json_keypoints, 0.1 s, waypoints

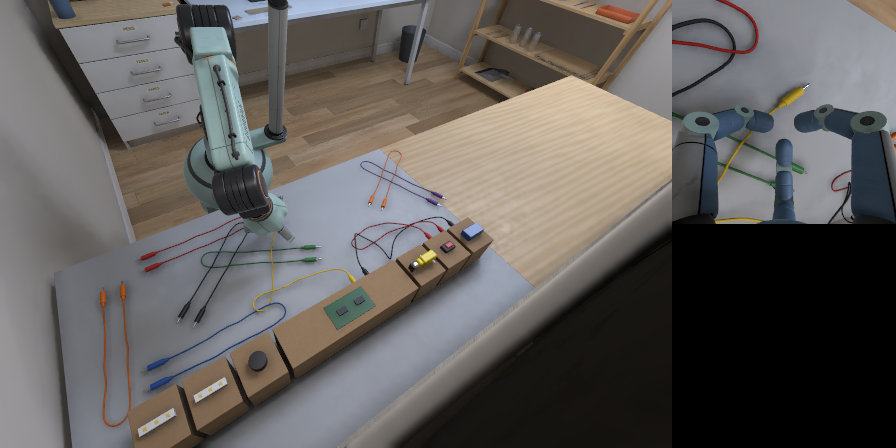R 426 -29 38, -30 31 -90, 30 93 22, 24, tips 0 -20 133, 18 10 132, -18 10 133. Base. Camera 885 -189 636, -50 38 -78, 54 84 6
{"arm": {"points": [462.7, -66.5, 146.7, 419.8, -49.9, 33.7, 432.9, -9.0, 43.3], "thumb": [0.0, -19.9, 132.9], "index": [17.5, 9.5, 132.3], "middle": [-17.5, 10.2, 132.5]}, "base": [0.0, 0.0, 0.000]}

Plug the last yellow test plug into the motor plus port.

{"arm": {"points": [446.6, -56.7, 118.6, 403.9, -41.1, 5.4, 416.6, 0.2, 14.9], "thumb": [0.0, -20.7, 132.9], "index": [17.1, 9.6, 132.5], "middle": [-18.1, 9.8, 132.4]}, "base": [0.4, 0.1, 0.000]}
